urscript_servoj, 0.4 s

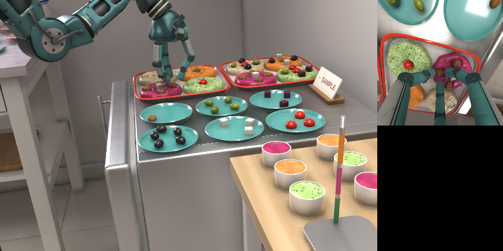R joints -50 21 95 -30 -88 -135, 412 309 905, 0 0 -100, -100 3 0, 23, tips 0 -20 153, 18 10 153, -17 10 153. Torso joints 727. Base. Camera 601 -752 1235, -14 90 -41, 99 11 -8
servoj([-0.8729, 0.3642, 1.6495, -0.5293, -1.5379, -2.3552])
rq_move(215)
set_thumb([0.000, -0.020, 0.153])
set_index([0.018, 0.010, 0.153])
set_middle([-0.017, 0.010, 0.153])
set_torso([0.727])
set_base([0.000, 0.000, 0.0000])

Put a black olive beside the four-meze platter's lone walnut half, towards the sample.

servoj([-0.7362, 0.2636, 1.8334, -0.4687, -1.5579, -2.4907])
rq_move(212)
set_thumb([0.000, -0.021, 0.153])
set_index([0.019, 0.010, 0.153])
set_middle([-0.018, 0.010, 0.153])
set_base([0.000, 0.000, 0.0003])
